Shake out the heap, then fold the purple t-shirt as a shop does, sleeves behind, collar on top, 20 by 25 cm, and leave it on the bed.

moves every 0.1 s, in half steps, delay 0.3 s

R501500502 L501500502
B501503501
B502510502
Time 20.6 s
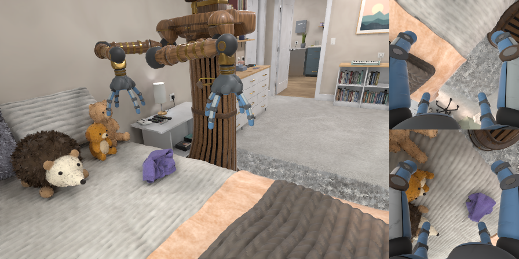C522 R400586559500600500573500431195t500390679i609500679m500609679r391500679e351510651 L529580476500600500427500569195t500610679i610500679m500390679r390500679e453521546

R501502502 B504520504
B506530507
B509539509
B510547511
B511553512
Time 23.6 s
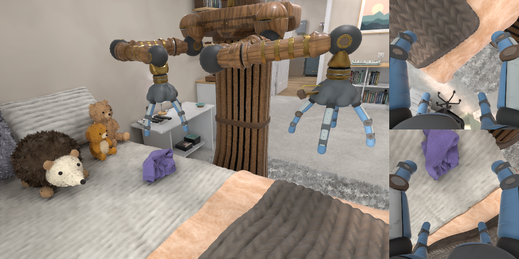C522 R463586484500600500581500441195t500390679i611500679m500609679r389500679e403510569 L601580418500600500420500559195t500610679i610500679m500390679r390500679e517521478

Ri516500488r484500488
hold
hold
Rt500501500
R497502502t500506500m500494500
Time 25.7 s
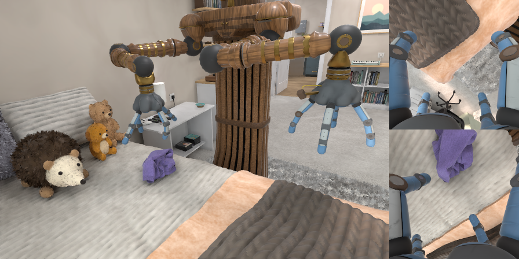C522 R446595481500600500580500439122t500424679i645500658m500566679r355500658e400516574 L601580418500600500420500559195t500610679i610500679m500390679r390500679e517521478

R484524501t500512500m500494500
R487526502t500512500m500496500
R488528501t500513500
R491528501t500508498i498500501m500487497r502500501
R494528502t500502500i500500499m500499500r500500499e502508499
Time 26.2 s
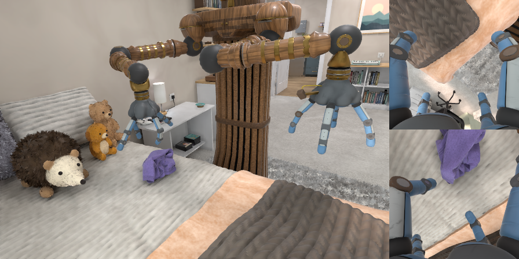C522 R442601480500600500579500439096t500438679i645500658m500554679r355500658e400519575 L601580418500600500420500559195t500610679i610500679m500390679r390500679e517521478

R494530502t500502500i501500499m500501500r499500499
R494530502
R495530503t500502500
R495528503
R497528502
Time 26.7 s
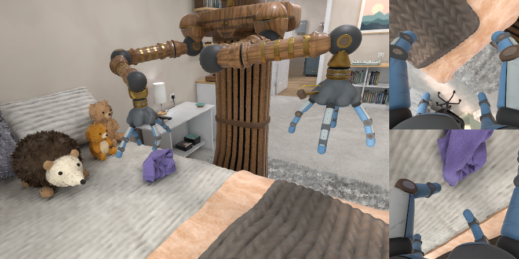C522 R439609480500600500579500439079t500448679i645500658m500547679r355500658e400523576 L601580418500600500420500559195t500610679i610500679m500390679r390500679e517521478

R497530502
R497530502e504508495
R498530501
R498530501
R499530503
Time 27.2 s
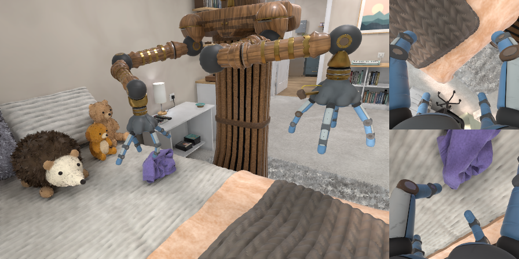C522 R438617480500600500579500439080t500450679i646500657m500550679r354500657e400528576 L601580418500600500420500559195t500610679i610500679m500390679r390500679e517521478

R499526503
R499522503
R501518502
R501514502
hold
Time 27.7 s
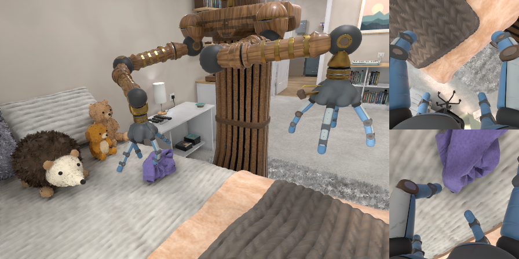C522 R437625480500600500579500439080t500450679i646500657m500550679r354500657e401532576 L601580418500600500420500559195t500610679i610500679m500390679r390500679e517521478

hold
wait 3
R502502503
hold
hold
hold
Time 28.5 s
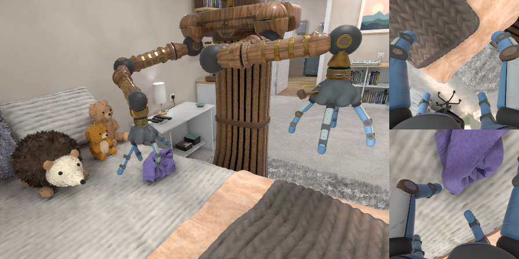C522 R437628480500600500579500439080t500450679i646500657m500550679r354500657e401534575 L601580418500600500420500559195t500610679i610500679m500390679r390500679e517521478

R499512503
R499526503
R499540503500502500500e507514493
R499546503
R501546502
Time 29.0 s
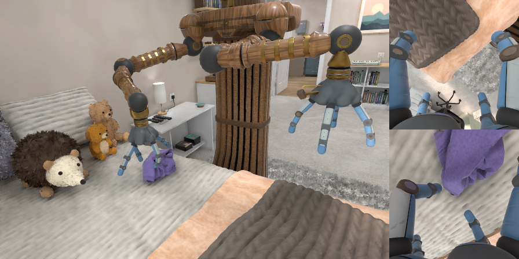C522 R437630480500600500579500439080t500450679i646500657m500550679r354500657e402534576 L601580418500600500420500559195t500610679i610500679m500390679r390500679e517521478

R502548503
R501548504498500501500
R499546503
R499540503e510516493
R499530503e507508493
